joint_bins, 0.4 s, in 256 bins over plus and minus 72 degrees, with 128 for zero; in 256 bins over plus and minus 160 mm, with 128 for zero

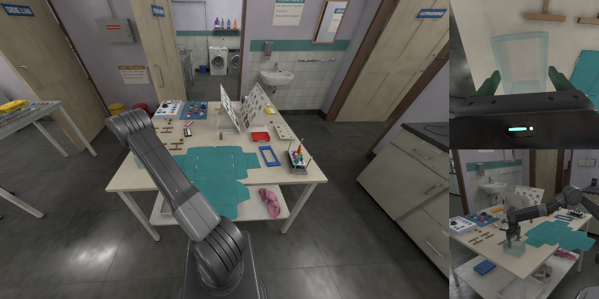R joints -42 66 36 0 78 34, 635 435 79, 0 0 -100, 14 -99 0, 96. Torso joints 443. Base. Head -4 40. Camera -83 -3 674, 76 -5 -65, -7 -100 0

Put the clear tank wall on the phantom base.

128 128 127 128 129 128 167 128 128 128 128 128 128
